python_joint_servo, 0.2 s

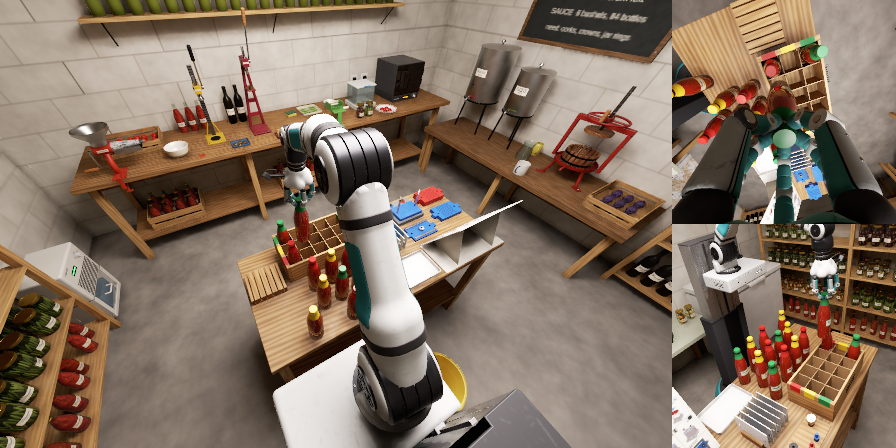R joints 6 32 82 2 62 65, 683 -60 428, 7 3 -100, 30 -95 0, 20, tips 0 -18 146, 17 -5 146, 10 15 145, -11 15 146, -18 -6 146. Torso joints 862. Base. Camera 15 148 1010, 61 -33 -72, -47 -88 0
arm.servo_j([0.111, 0.558, 1.428, 0.040, 1.085, 1.140])
arm.gripper.move(0.020)
arm.move_thumb(0.000, -0.018, 0.146)
arm.move_index(0.017, -0.005, 0.146)
arm.move_middle(0.010, 0.015, 0.145)
arm.move_ring(-0.011, 0.015, 0.146)
arm.move_little(-0.018, -0.006, 0.146)
torso.move(0.862)
base.move(0.000, 0.000, 0.000)

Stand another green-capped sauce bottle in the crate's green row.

arm.servo_j([0.106, 0.718, 1.204, 0.039, 1.139, 1.146])
arm.gripper.move(0.006)
arm.move_thumb(0.000, 0.005, 0.131)
arm.move_index(-0.015, 0.005, 0.120)
arm.move_middle(-0.008, -0.011, 0.122)
arm.move_ring(0.010, -0.014, 0.120)
arm.move_little(0.016, 0.005, 0.120)
